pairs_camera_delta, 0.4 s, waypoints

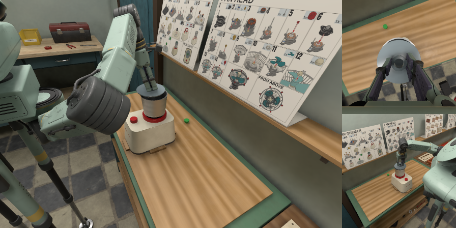R -83 -124 701, 24 76 60, 14 58 -80, 36. Base. Camera 615, 3 -81 -58

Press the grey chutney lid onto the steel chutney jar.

position x=+3 y=+0 z=+2 rotation rx=+0.0 ry=+0.0 rz=+0.0 grip=-10 | base forward=+0 left=+0 turn_left=+0.0
